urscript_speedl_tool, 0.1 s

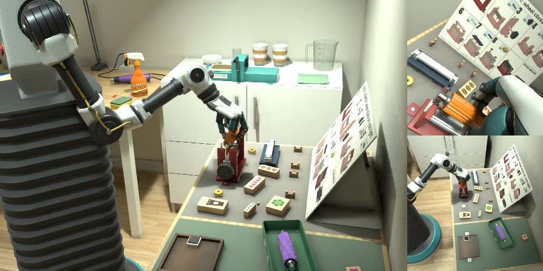R 62 599 1297, 0 100 0, 97 0 -25, 26, tips 16 28 124, 24 69 125, 6 69 125, -10 43 56, -22 42 51. Base. Camera 728, -2 42 91, 100 4 0

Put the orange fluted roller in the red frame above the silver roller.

speedl(in_tool([0.000, 0.000, 0.000, 0.00, 0.00, 0.00]), a=5)
rq_move(225)
set_thumb([0.000, 0.000, 0.000])
set_index([0.000, 0.000, 0.000])
set_middle([0.000, 0.000, 0.000])
set_ring([0.000, 0.000, 0.000])
set_little([0.000, 0.000, 0.000])
set_base([0.000, 0.000, 0.00])
